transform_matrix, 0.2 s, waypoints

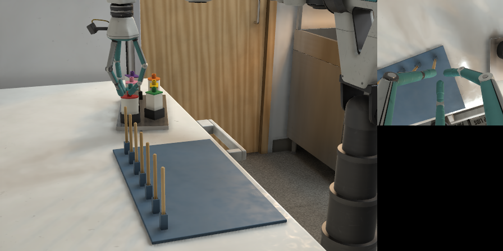R 600 -271 1048, 0 0 -100, -81 -59 0, 16, tips 0 -15 199, 12 7 199, -12 7 199. Base. Camera 903 1022 1425, -33 -88 -34, -94 35 0
matrix: 0.587 -0.809 -0.001 0.600 -0.809 -0.587 -0.001 -0.271 0.000 0.001 -1.000 1.048; gripper: 0.016; thumb: 0.000 -0.015 0.199; index: 0.012 0.007 0.199; middle: -0.012 0.007 0.199
base: 0.000 0.000 0.000

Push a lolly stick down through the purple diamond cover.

matrix: 0.588 -0.809 0.001 0.604 -0.809 -0.588 0.002 -0.255 -0.001 -0.002 -1.000 1.036; gripper: 0.019; thumb: 0.000 -0.016 0.200; index: 0.014 0.008 0.200; middle: -0.014 0.008 0.200
base: 0.000 -0.001 0.000
